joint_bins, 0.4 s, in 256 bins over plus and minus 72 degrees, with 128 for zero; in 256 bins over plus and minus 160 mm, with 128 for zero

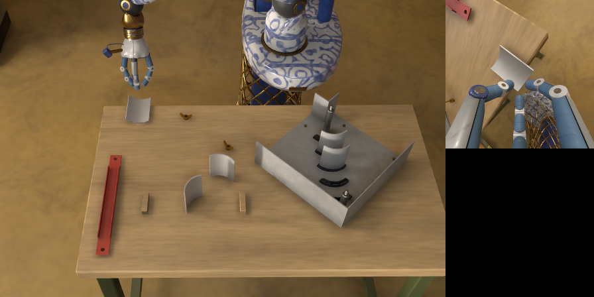R joints 57 38 -28 95 49 57 69, 273 -482 931, 40 0 -92, -92 -3 -40, 24, tips 0 -20 147, 17 10 147, -18 10 147. Torso joints 527. Base. Camera 1486 -238 2141, -62 1 -79, 1 100 1

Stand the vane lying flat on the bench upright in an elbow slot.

166 138 147 134 161 148 77 43 128 128 128 128 128 128 128 128 128 128 128 128 128
